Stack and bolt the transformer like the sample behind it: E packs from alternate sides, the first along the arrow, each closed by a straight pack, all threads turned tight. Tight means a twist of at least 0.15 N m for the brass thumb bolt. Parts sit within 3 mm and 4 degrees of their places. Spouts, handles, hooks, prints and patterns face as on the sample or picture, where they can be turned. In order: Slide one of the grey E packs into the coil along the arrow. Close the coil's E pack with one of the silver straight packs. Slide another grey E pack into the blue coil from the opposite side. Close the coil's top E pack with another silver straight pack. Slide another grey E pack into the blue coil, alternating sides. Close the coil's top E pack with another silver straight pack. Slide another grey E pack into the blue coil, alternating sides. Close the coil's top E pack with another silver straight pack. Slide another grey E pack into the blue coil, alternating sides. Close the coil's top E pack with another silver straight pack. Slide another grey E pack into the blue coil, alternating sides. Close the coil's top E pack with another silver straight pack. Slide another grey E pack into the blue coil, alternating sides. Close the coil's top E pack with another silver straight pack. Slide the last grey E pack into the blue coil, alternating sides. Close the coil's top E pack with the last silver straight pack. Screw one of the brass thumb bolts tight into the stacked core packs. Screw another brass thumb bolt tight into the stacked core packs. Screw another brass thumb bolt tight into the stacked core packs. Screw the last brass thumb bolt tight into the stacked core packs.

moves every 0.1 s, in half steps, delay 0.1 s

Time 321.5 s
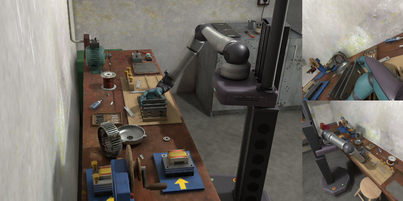C527 R506728680514522403402490484096t514483619i520615618m504612621r488612619l472608599e574649740

R502494499
R502476499
R503456501502500499500
R499456512509500500500
R494470525516500501500
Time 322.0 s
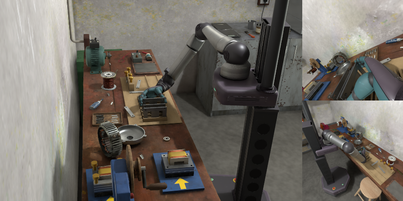C527 R506725681514522403402490484096t514483620i520615618m504612621r487611619l472607600e575646740

R487486543526500504500t501507502i501490504
R484496556533500505500
R482502566540500506500
R481508564543500507500
R484512551545500508500
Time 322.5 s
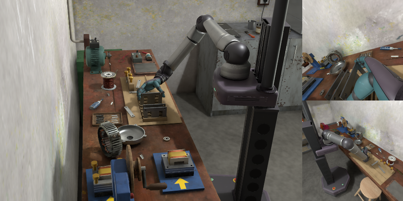C527 R503722690513541410402491482096t515483620i520615618m504612621r487611619l472607600e575635739

R488516536545500508500
R495518513545500508500
R499516498545500506500
R504516485545500506500t500506501i502489504r500497501
R504514480547500507500
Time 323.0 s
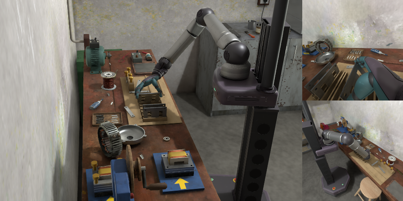C527 R500727698510569429403492479096t515483620i520615618m504612621r487611619l472607600e574626737

R506514480547500507500
R504512480545500508500
R504514480545500506500
R502514481545500506500
R503516483545500506500
